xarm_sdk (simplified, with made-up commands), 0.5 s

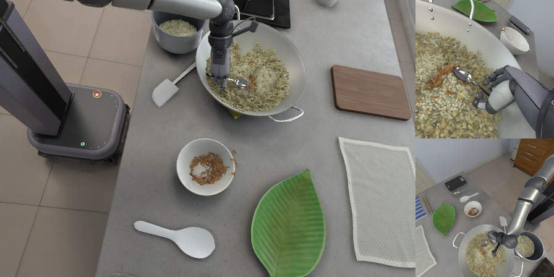R 663 -85 51, 30 15 -94, -7 -98 -18, 11, tips 15 23 91, 15 56 92, 6 37 62, -8 34 55. Camera 548 -543 682, 11 37 -92, 98 9 15
arm.set_servo_cartesian([663.1, -85.3, 50.7, -169.0, -16.7, -7.3])
arm.set_gripper_position(113)
arm.move_thumb(14.5, 23.2, 90.7)
arm.move_index(14.6, 56.1, 91.5)
arm.move_middle(5.5, 36.8, 62.4)
arm.move_ring(-8.4, 33.6, 55.1)

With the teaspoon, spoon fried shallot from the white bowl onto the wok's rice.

arm.set_servo_cartesian([663.6, -84.8, 42.5, -170.2, -16.7, -7.3])
arm.set_gripper_position(116)
arm.move_thumb(14.8, 22.3, 90.7)
arm.move_index(14.6, 56.2, 91.6)
arm.move_middle(5.5, 36.9, 62.6)
arm.move_ring(-8.4, 33.6, 55.3)
